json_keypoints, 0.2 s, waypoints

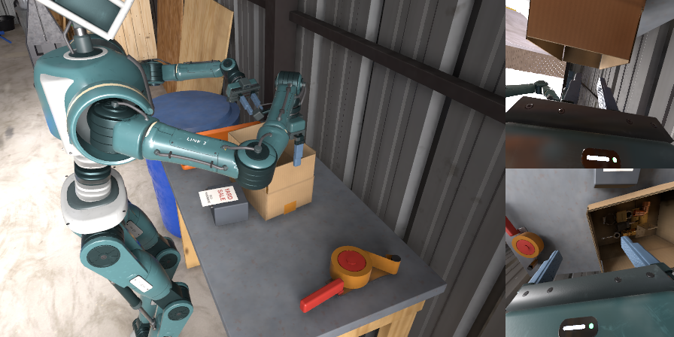R 495 -178 1030, 0 0 -100, -10 100 0, 110. L 523 110 1034, 10 -90 -43, 99 11 0, 30. Base. Camera 45 -1003 1609, 32 76 -56, 92 -39 -1
{"right": {"points": [495.5, -178.0, 1149.7, 501.2, -242.7, 1029.7, 488.6, -113.5, 1029.7]}, "left": {"points": [510.8, 217.2, 1086.3, 547.8, 112.5, 1034.5, 498.5, 106.9, 1034.3]}, "base": [0.0, 0.0, 0.000]}

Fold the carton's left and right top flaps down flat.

{"right": {"points": [495.4, -178.0, 1149.9, 501.1, -242.8, 1029.9, 488.4, -113.6, 1029.8]}, "left": {"points": [510.6, 217.2, 1086.4, 547.6, 112.5, 1034.7, 498.4, 106.9, 1034.4]}, "base": [-0.8, 25.6, -0.002]}
